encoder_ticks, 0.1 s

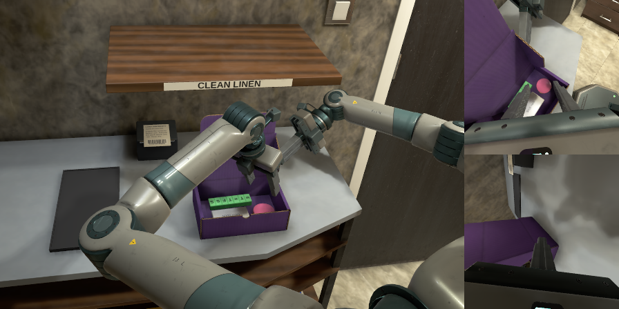R joints 75 28 -79 55 -43 73 -163, 733 -69 75, -15 86 -50, -13 -51 -85, 0. L joints 74 28 -67 106 76 -83 12, 632 20 112, 20 -39 -90, -88 -48 2, 62. Torso joints 666. Base. Camera -90 502 827, 71 -38 -59, -43 -90 6
2897,2364,1150,2676,1558,2878,189,0,2894,2372,1287,3252,2911,1104,2180,62,666,0,0,2048

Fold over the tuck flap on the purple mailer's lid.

2903,2319,1124,2671,1561,2830,204,0,2889,2387,1296,3299,2864,1094,2335,62,665,0,0,2048
